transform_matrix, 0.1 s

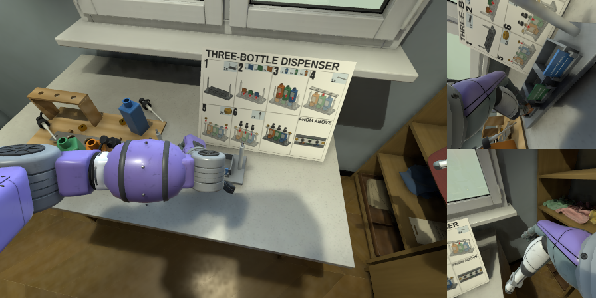R 411 -436 243, 44 45 -78, 71 -70 0, 96, tips 15 -12 123, 21 106 124, 4 106 125, -13 107 122. L 468 138 60, 9 59 -80, -99 9 -5, 0, tips 16 -38 124, 20 -52 126, 6 -43 69, -10 -41 61. Base. Head 3 54. Camera 147 4 574, 58 3 -81, 5 -100 0
right matrix: 0.548 0.711 0.441 0.411 0.551 -0.703 0.450 -0.436 0.630 -0.003 -0.777 0.243; gripper: 0.096; thumb: 0.015 -0.012 0.123; index: 0.021 0.106 0.124; middle: 0.004 0.106 0.125; ring: -0.013 0.107 0.122
left matrix: -0.046 -0.995 0.090 0.468 -0.803 0.090 0.589 0.138 -0.595 -0.045 -0.803 0.060; gripper: 0.000; thumb: 0.016 -0.038 0.124; index: 0.020 -0.052 0.126; middle: 0.006 -0.043 0.069; ring: -0.010 -0.041 0.061
base: 0.000 0.000 0.000
head: 0.051 0.948

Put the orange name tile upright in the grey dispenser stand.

right matrix: 0.548 0.711 0.441 0.411 0.551 -0.703 0.450 -0.436 0.630 -0.004 -0.777 0.243
left matrix: -0.050 -0.995 0.088 0.467 -0.803 0.092 0.588 0.137 -0.593 -0.041 -0.804 0.058; thumb: 0.017 -0.052 0.119; index: 0.019 -0.037 0.120; middle: 0.006 -0.043 0.067; ring: -0.010 -0.041 0.058
head: 0.049 0.946
